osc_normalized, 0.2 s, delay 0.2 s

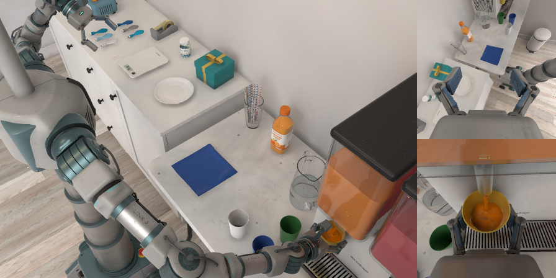R 568 -633 197, 89 3 -45, 3 -100 1, 70. L 299 236 559, 41 -66 -63, -91 -38 -20, 96. Base. Camera -34 -918 1318, 35 56 -75, 82 -57 -5

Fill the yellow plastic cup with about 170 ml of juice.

[-0.048, 0.001, 0.000, 0.000, 0.000, 0.000, -0.23, 0.000, 0.000, 0.000, 0.000, 0.000, 0.000, -1.00, 0.000, 0.000, 0.000]
